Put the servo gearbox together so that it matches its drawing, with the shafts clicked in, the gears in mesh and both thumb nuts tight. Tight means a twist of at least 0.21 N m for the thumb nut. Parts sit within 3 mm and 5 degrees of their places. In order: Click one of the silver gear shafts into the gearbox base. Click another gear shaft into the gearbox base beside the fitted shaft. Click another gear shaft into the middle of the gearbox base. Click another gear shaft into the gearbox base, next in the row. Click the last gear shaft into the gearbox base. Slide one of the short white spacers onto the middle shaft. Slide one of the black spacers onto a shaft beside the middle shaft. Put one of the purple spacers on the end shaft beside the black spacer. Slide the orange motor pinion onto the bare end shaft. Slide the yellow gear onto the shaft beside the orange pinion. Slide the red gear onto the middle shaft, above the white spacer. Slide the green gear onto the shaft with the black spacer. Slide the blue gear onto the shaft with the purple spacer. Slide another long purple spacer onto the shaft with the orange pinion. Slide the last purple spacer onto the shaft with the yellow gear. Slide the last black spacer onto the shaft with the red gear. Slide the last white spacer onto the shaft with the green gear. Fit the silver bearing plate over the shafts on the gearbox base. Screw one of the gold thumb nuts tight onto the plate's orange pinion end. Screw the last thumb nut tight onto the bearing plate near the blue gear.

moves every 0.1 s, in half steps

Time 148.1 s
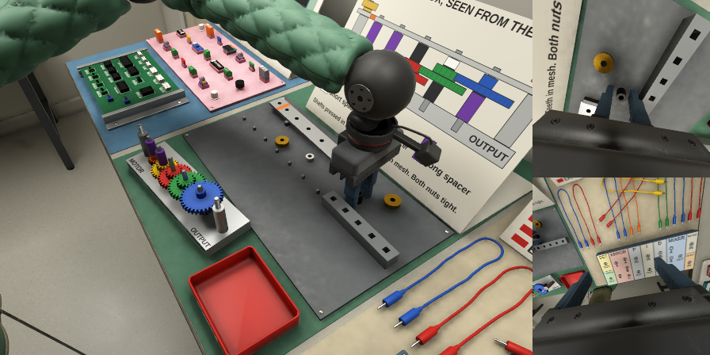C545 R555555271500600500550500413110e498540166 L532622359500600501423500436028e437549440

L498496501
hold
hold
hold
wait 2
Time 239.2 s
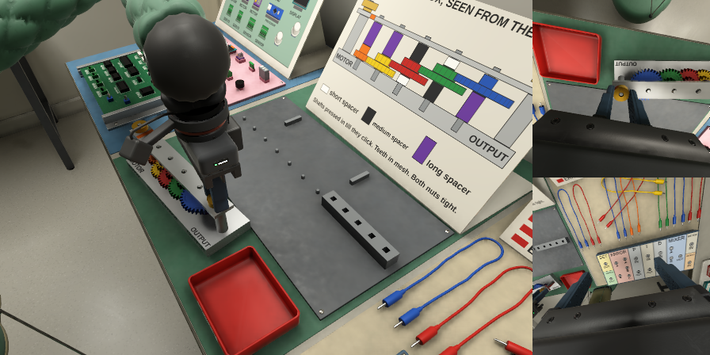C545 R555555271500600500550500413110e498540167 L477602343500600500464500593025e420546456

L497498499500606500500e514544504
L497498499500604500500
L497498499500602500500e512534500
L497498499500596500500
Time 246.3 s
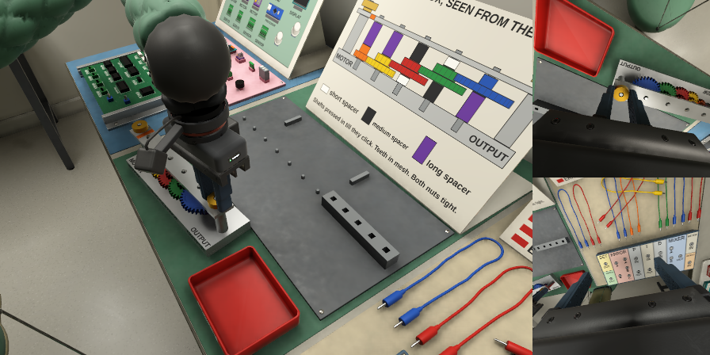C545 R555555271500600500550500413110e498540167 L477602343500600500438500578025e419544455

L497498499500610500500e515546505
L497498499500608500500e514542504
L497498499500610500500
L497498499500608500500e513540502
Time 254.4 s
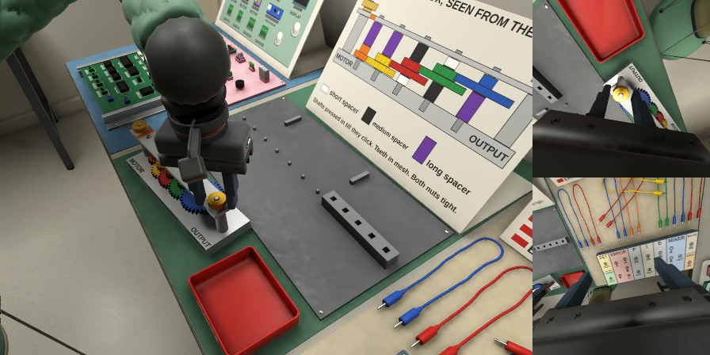C545 R555555271500600500550500413110e498540167 L477603343500600500402500519037e418539454

hold
hold
L497498499499500498463
hold
hold
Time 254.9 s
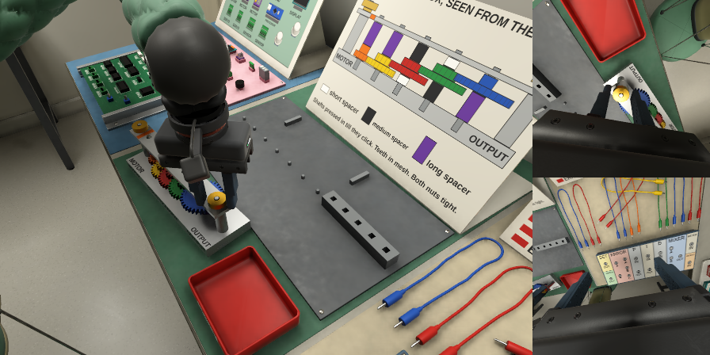C545 R555555271500600500550500413110e498540167 L477603343500600500402500518026e418539454

hold
hold
hold
L497498502500534500500e508512498
L497498502500568500500
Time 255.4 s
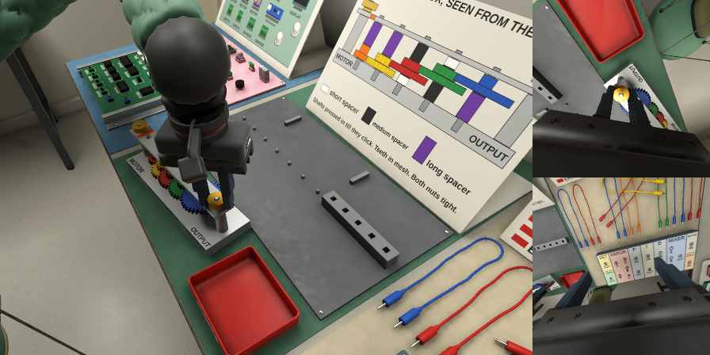C545 R555555271500600500550500413110e498540167 L477603343500600500404500527025e418540454

L497498502500580500500
L497498502500578500500e513534502
L498498501500576500500
L498498501500576500500
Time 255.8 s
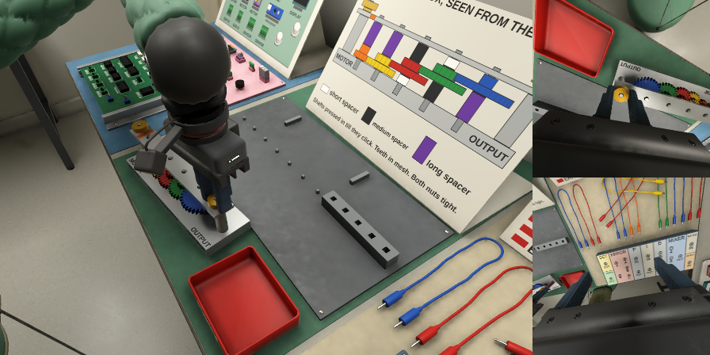C545 R555555271500600500550500413110e498540167 L477603343500600500436500577025e419546456

L498498501500564500500e511524498
L498498501500546500500
L498498501500540500500
L498498501500538500500
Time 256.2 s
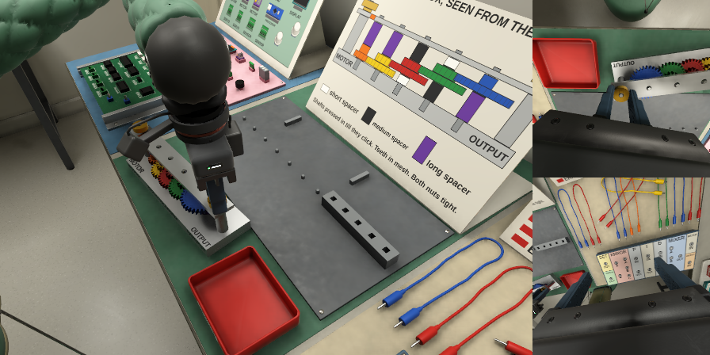C545 R555555271500600500550500413110e498540167 L477603343500600500472500596025e420550456

L497498499500538500500
L497498499500538500500
L497498499500538500500e508512498
L497496499500536500500
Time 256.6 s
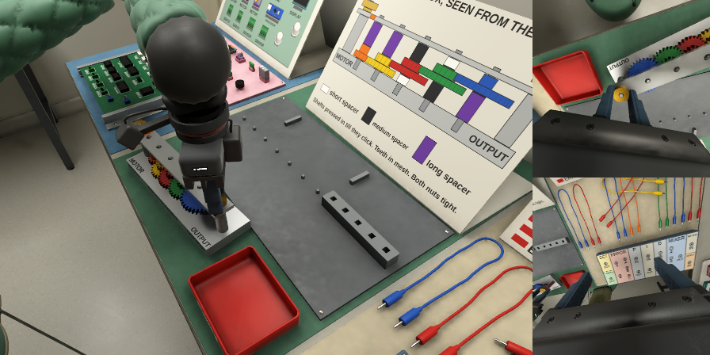C545 R555555272500600500550500414110e498540167 L477603343500600500501500600025e421552456

L497496499500524500500
hold
hold
hold
hold
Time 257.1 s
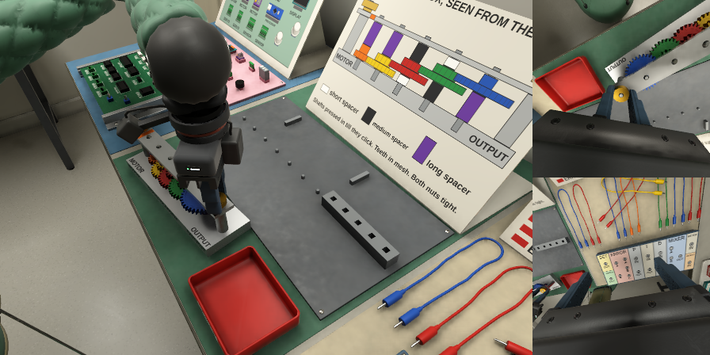C545 R555555271500600500550500413110e498540166 L477603343500600500511500599025e421553456

L497496499500512500500
L497496499500522500500
L497496499500526500500
L497496499500524500500
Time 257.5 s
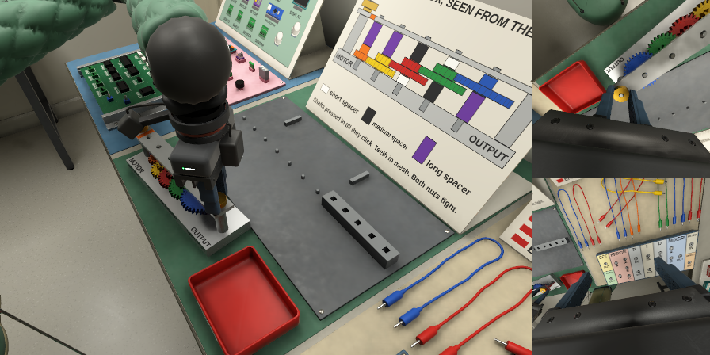C545 R555555271500600500550500413110e498540166 L477603343500600500523500597025e422554456

L497496499499516498500
hold
L496498500500496500500
hold
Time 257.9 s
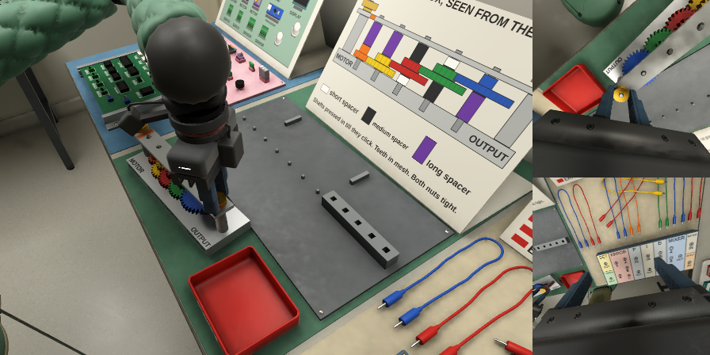C545 R555555271500600500550500413110e498540166 L477603343500600500528500596025e422555456

hold
hold
hold
L497498499500500500515
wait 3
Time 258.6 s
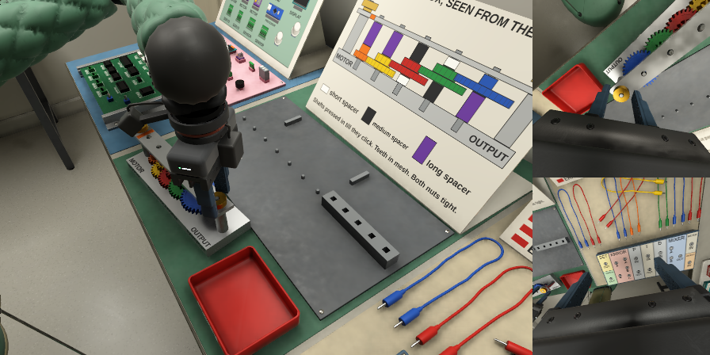C545 R555555271500600500550500414110e498540166 L477603343500600500528500596040e422555456

hold
hold
L497486502
L497464502
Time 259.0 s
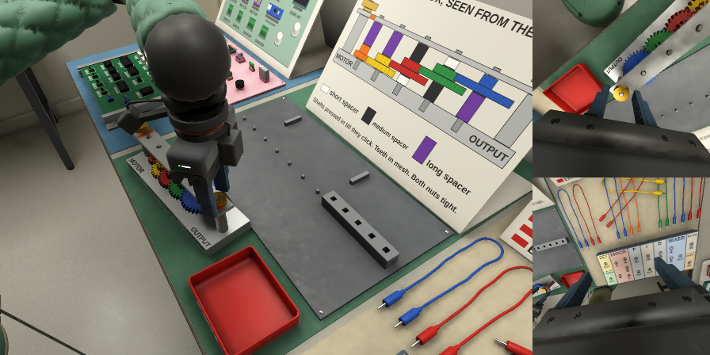C545 R555555271500600500550500413110e498540167 L477601343500600500528500596040e422555456

L498438501
L497414499e498458489
L497400499500498500540e496448486
L496396500500500500540e495450487
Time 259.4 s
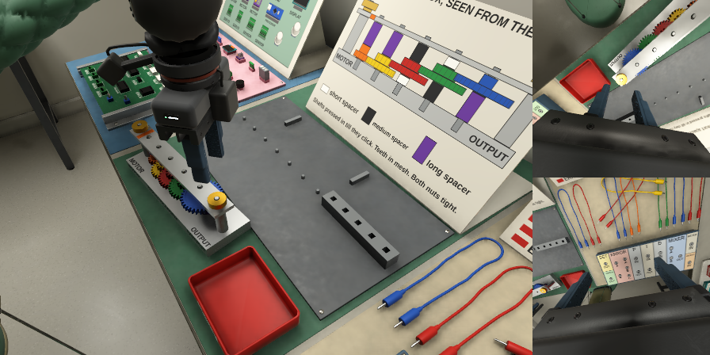C545 R555555271500600500550500413110e498540166 L477583343500600500527500596049e420545455

L497408502500500500540
L498434501500500500540
L498460501500500500530
hold
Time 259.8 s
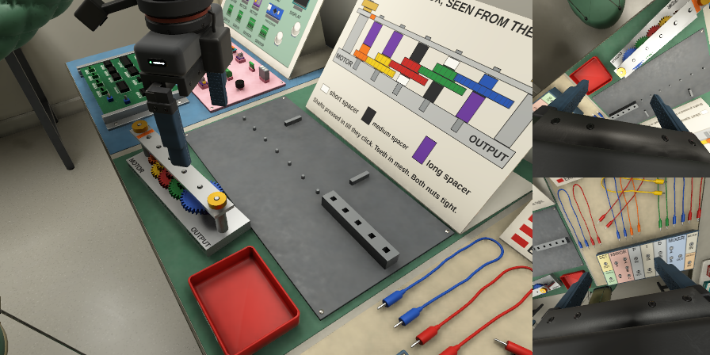C545 R555555271500600500550500413110e498540167 L477570343500600500527500596110e419538453

hold
hold
hold
hold
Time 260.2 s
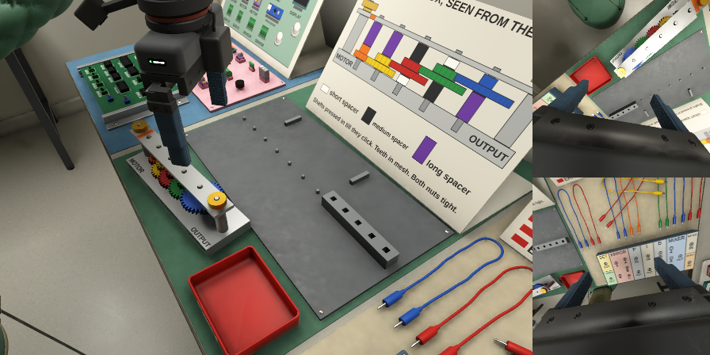C545 R555555271500600500550500413110e498540167 L477570343500600500527500596110e419538453

hold
hold
hold
hold
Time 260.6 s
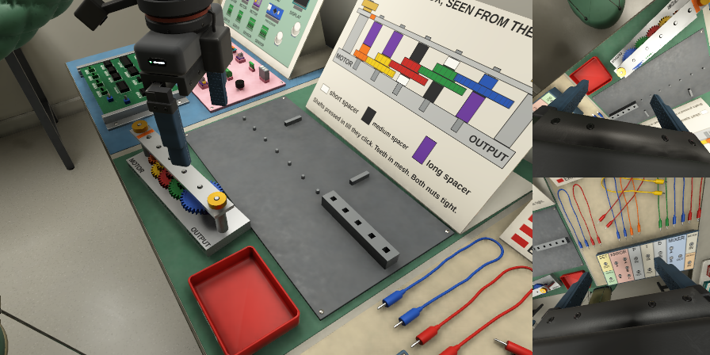C545 R555555271500600500550500413110e498540167 L477570343500600500527500596110e419538453

done
